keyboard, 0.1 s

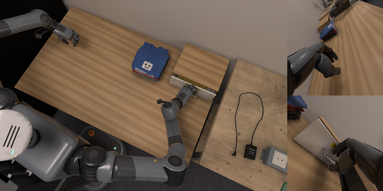R 258 1121 369, 50 84 22, 46 -47 75, 39, tips 17 19 123, 26 74 125, 6 74 125, -15 75 121. L -437 1048 662, 0 100 -1, -99 0 13, 28, tips 17 -24 123, 26 -69 124, 6 -69 124, -15 -69 121. Base. Camera 1196, 0 95 30, 100 0 0

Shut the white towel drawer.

R> d1 w1 L> x1
